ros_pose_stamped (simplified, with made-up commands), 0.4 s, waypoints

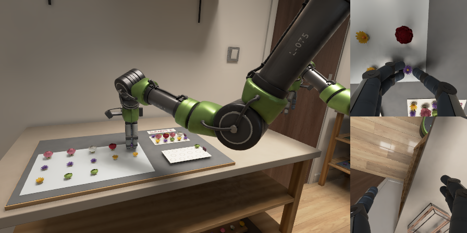R 559 -247 123, -1 0 -100, -42 91 0, 123, tips 0 -71 145, 12 70 146, -12 70 146. L 556 505 31, 0 0 -100, 100 -9 0, 14, tips 0 16 145, 12 -15 147, -12 -15 147. Base. Camera -140 607 337, 90 -35 -28, -35 -94 4
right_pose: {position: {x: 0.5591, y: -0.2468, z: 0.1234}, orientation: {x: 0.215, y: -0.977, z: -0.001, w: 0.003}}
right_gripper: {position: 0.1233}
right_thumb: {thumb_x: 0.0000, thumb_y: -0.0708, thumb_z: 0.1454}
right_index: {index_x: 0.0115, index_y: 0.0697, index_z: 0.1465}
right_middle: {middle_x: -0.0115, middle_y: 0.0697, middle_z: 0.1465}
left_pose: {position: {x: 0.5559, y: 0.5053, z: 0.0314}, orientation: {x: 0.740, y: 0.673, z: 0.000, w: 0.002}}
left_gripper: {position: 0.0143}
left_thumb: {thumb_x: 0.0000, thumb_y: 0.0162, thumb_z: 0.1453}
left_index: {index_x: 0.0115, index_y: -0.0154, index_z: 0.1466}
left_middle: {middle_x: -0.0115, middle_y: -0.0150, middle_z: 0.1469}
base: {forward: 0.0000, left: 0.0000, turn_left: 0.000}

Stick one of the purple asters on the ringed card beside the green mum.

right_pose: {position: {x: 0.5591, y: -0.2468, z: 0.1235}, orientation: {x: 0.215, y: -0.977, z: -0.002, w: 0.002}}
right_gripper: {position: 0.1242}
right_thumb: {thumb_x: 0.0000, thumb_y: -0.0710, thumb_z: 0.1453}
right_index: {index_x: 0.0115, index_y: 0.0704, index_z: 0.1467}
right_middle: {middle_x: -0.0115, middle_y: 0.0704, middle_z: 0.1467}
left_pose: {position: {x: 0.5363, y: 0.4569, z: 0.0683}, orientation: {x: 0.740, y: 0.673, z: 0.001, w: 0.002}}
left_gripper: {position: 0.0003}
left_thumb: {thumb_x: 0.0000, thumb_y: 0.0113, thumb_z: 0.1438}
left_index: {index_x: 0.0115, index_y: -0.0123, index_z: 0.1456}
left_middle: {middle_x: -0.0115, middle_y: -0.0117, middle_z: 0.1459}
